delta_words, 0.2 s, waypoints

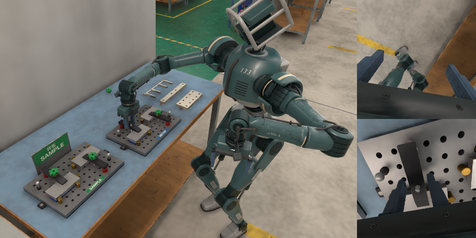R -199 874 1116, 0 100 0, 51 0 86, 37. L 218 746 723, 0 100 0, -95 0 30, 110. Base. Camera 941, 3 60 80, 100 -5 0

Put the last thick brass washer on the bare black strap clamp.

R left 2 up 21 away 15 tipaway 0 L right 0 tipaway 0 B500500500
